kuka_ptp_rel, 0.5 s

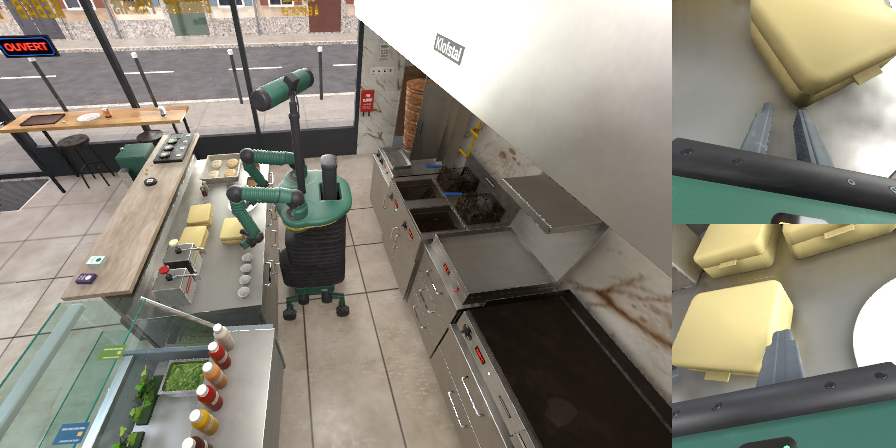R joints -20 65 -22 133 -29 -73 -151, 488 -126 91, 67 37 -64, 32 -92 -21, 0. L joints 4 69 -8 128 136 63 -7, 445 135 33, 54 -47 -70, -63 -77 2, 27. Torso joints 823. Base. Camera -66 1440 1435, -6 -72 -69, -100 8 0

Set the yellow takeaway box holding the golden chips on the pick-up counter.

R: PTP_REL {A1 1.37, A2 10.62, A3 3.67, A4 -7.93, A5 5.10, A6 -1.87, A7 -0.08}
L: PTP_REL {A1 4.28, A2 3.66, A3 9.43, A4 -1.36, A5 16.11, A6 3.59, A7 8.53}
L: GRIP(0.0)
